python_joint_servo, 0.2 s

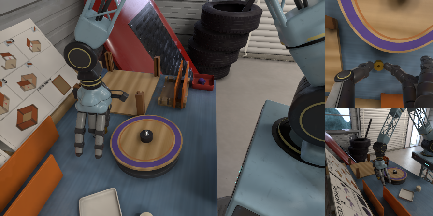R joints 5 33 21 117 -21 33 -82, 624 125 870, 1 0 -100, -39 92 0, 24, tips 0 -25 175, 30 114 166, 0 22 177, -30 114 165. Torso joints 474. Camera 188 466 1383, 39 -67 -64, -86 -51 0
arm.servo_j([0.087, 0.579, 0.372, 2.042, -0.367, 0.577, -1.428])
arm.gripper.move(0.024)
arm.move_thumb(0.000, -0.025, 0.175)
arm.move_index(0.030, 0.114, 0.166)
arm.move_middle(0.000, 0.022, 0.177)
arm.move_ring(-0.030, 0.114, 0.165)
torso.move(0.474)

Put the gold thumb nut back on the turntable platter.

arm.servo_j([0.131, 0.487, 0.420, 2.079, -0.325, 0.635, -1.548])
arm.gripper.move(0.009)
arm.move_thumb(0.000, -0.019, 0.173)
arm.move_index(0.030, 0.107, 0.171)
arm.move_middle(0.000, 0.012, 0.174)
arm.move_ring(-0.030, 0.106, 0.170)
torso.move(0.475)
